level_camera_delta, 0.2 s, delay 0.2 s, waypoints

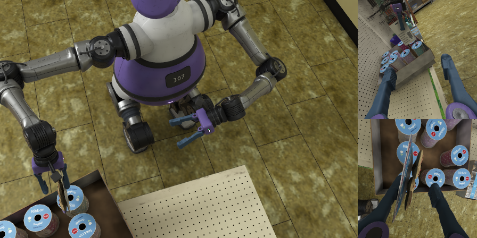R -353 1105 366, 4 92 -39, -95 -8 -29, 49. L 31 1095 555, -90 28 -32, -25 25 94, 90. Camera 1456, 3 87 49, 100 -3 0

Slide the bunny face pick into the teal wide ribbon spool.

R500500500499500501482 L500500499500500500500
